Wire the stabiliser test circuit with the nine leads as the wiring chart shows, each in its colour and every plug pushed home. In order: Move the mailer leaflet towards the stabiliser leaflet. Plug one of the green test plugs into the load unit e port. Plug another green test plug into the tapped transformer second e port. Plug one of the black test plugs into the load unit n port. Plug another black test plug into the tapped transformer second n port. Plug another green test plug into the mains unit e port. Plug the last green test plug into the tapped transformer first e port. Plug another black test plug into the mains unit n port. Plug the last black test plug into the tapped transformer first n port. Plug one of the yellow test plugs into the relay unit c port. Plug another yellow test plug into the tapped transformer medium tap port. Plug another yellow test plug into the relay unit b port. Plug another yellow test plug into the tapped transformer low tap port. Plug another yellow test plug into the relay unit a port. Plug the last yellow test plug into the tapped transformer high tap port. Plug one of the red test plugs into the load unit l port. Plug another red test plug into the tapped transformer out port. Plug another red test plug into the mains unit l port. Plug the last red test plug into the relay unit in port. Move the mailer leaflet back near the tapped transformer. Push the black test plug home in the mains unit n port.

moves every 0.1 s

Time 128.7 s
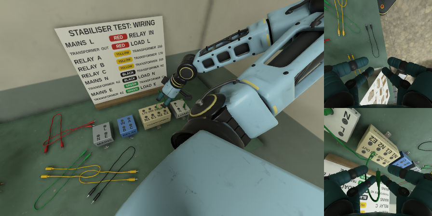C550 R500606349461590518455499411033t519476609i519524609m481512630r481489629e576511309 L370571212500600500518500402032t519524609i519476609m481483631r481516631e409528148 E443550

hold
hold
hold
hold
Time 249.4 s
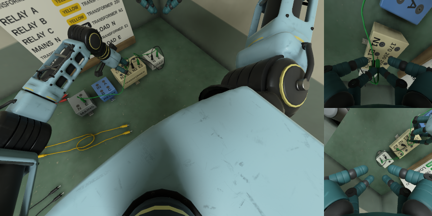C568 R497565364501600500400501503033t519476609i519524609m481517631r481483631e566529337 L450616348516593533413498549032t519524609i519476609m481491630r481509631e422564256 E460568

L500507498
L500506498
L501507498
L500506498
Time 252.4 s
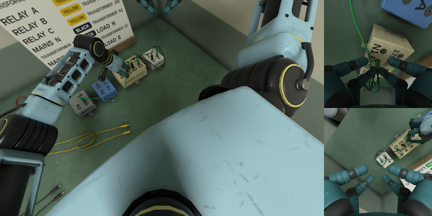C568 R497565364501600500400501503033t519476609i519524609m481517631r481483631e565529338 L450622349517592534413498549032t519524609i519476609m481491629r481508630e423568256 E460568

Lm500491499r500508499
Lm500493498
Lm500493498r500507498
Lm500492499r500507498
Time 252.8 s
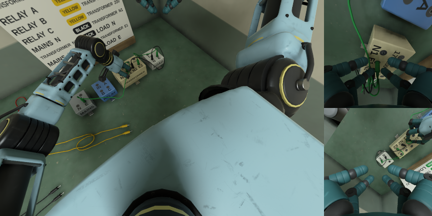C568 R497565364501600500400501503033t519476609i519524609m481517631r481483631e566529337 L450623349517593533413499549032t519524609i519476609m481484627r481515628e424568255 E460568

Lm500496502r500505501
Lm500499503r500502502
Lm500502503r500499503
Lm500502502r500498502
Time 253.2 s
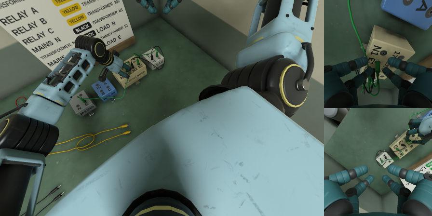C568 R497565364501600500400501503033t519476609i519524609m481517631r481483631e566529337 L450623349517593533413498549032t519524609i519476609m481483630r481518630e424568256 E460568

hold
Lm500500501
Lm500500501r500500501
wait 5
L500499497
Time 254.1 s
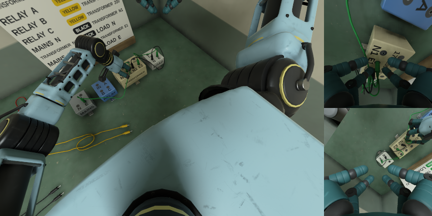C568 R497565364501600500400501503033t519476609i519524609m481517631r481483631e566529337 L450623348517593533413498549032t519524609i519476609m481483631r481517631e424568255 E460568

hold
hold
hold
hold
L500483498499500500500e498489503
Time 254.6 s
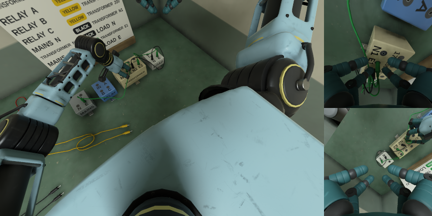C568 R497565364501600500400501503033t519476609i519524609m481517631r481483631e566529337 L450623348517593533413498549032t519524609i519476609m481483631r481517631e423568255 E460568

L500464498
L500444497498500501500
L503433495497500502500
L510435487490500505500
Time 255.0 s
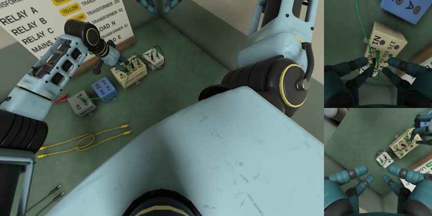C568 R497564364501600500400501503033t519476609i519524609m481517631r481483631e566529337 L450609348516594531413498549032t519524609i519476609m481483631r481517631e421561256 E460568

L519443478483500509500
L529457467477500512500
L534470463474500514500
L528483469479500511500
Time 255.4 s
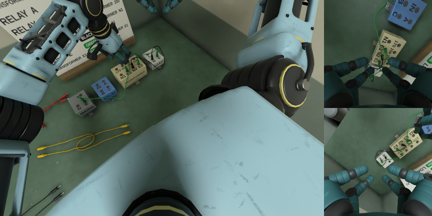C568 R497564364501600500400501503033t519476609i519524609m481517631r481483631e566529337 L458594340506599512413499549032t519524609i519476609m481483631r481517631e428550262 E460568

L516491480
hold
hold
hold
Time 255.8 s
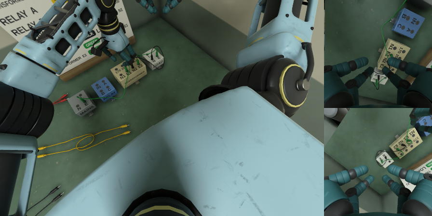C568 R497564364501600500400501503033t519476609i519524609m481517631r481483631e565529337 L461592335500600501413500549032t519524609i519476609m481483631r481517631e434548264 E460568

hold
hold
hold
L501499498
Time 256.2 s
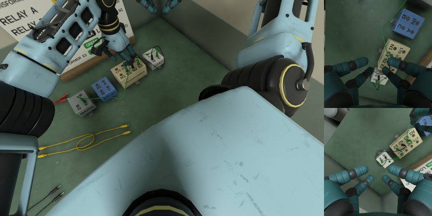C568 R497564364501600500400501503033t519476609i519524609m481517631r481483631e565529337 L461592335500600500413500549032t519524609i519476609m481483631r481517631e434547264 E460568

hold
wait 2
B500501500
B500508500
B500521500
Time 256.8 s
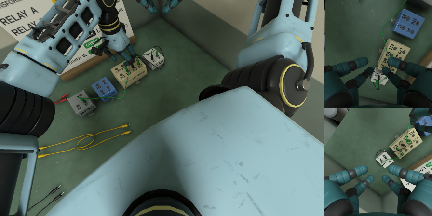C568 R497565364500600500400500504033t519476609i519524609m481517631r481483631e565529336 L461592335500600500413500549032t519524609i519476609m481483631r481517631e434547263 E460568

B500536500
B500548500
B500556501
B500559501
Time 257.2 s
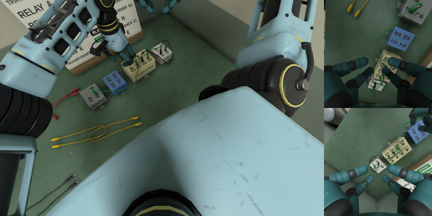C568 R496564363501600500400501503033t519476609i519524609m481517631r481483631e565528337 L461592335500600500413500549032t519524609i519476609m481483631r481517631e433548263 E460568

B500557500
B499550500
B499540500
L503500500 B500527501
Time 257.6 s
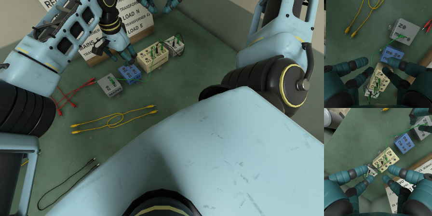C567 R497564364501600500400501504033t519476609i519524609m481517631r481483631e567529338 L462592336500600500413500549032t519524609i519476609m481483631r481517631e436547265 E460568

B500513500
hold
hold
hold
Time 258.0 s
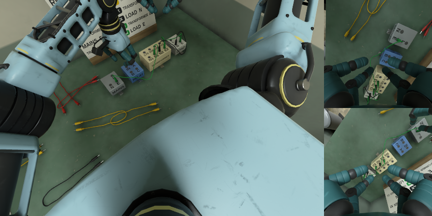C568 R497565364501600500400501504033t519476609i519524609m481517631r481483631e566529337 L462592335500600500413500549032t519524609i519476609m481483631r481517631e435547264 E460568

hold
hold
hold
hold
